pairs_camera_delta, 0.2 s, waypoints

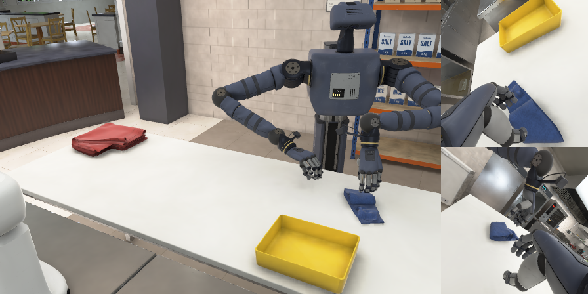R 373 116 1497, 34 94 4, 57 -18 -80, 38, tips 15 20 124, 21 73 126, 4 73 125, -13 74 122, -28 76 109. L 516 132 1366, 8 80 60, 17 -60 78, 53, tips 15 -13 124, 21 -81 125, 4 -81 125, -13 -81 121, -27 -83 109. Base. Camera 783, -4 -91 -41

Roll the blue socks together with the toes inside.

R: position x=+0 y=+0 z=+0 grip=-1 thumb thumb_x=+0 thumb_y=+0 thumb_z=+0 index index_x=+0 index_y=+0 index_z=+0 middle middle_x=+0 middle_y=+0 middle_z=+0 little little_x=+0 little_y=+0 little_z=+0 | L: position x=+1 y=-5 z=+6 rotation rx=-4.0 ry=-0.1 rz=+0.5 grip=-1 thumb thumb_x=+0 thumb_y=+0 thumb_z=+0 index index_x=+0 index_y=+0 index_z=+0 middle middle_x=+1 middle_y=+0 middle_z=+0 ring ring_x=+0 ring_y=+0 ring_z=+1 little little_x=+0 little_y=+0 little_z=+0 | base forward=+0 left=+0 turn_left=+0.0
